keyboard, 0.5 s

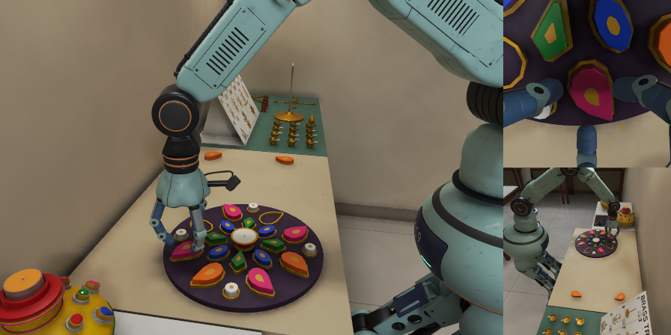R -113 402 533, 0 100 0, -39 0 -92, 45, tips 0 -31 146, 28 15 147, -25 14 147. Base. Camera 1209, 1 43 91, 100 -3 0

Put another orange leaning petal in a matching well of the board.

> d46 r24 w91 z2 thumb 0 -1 0 middle -1 0 0
